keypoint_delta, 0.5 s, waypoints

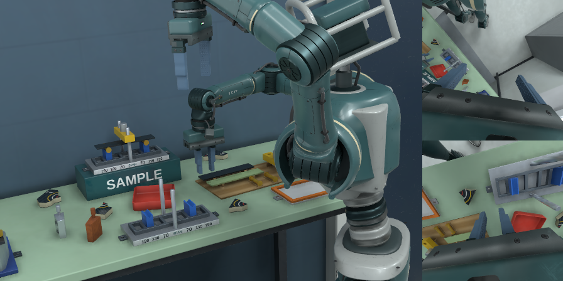R -54 644 1657, -1 100 2, -90 0 -44, 28. L -48 267 1195, 0 100 0, -36 0 -93, 110. Base. Camera 1688, -2 32 95, 100 6 0

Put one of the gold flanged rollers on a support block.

R623506653502499499504499496 L500500500 B500500500
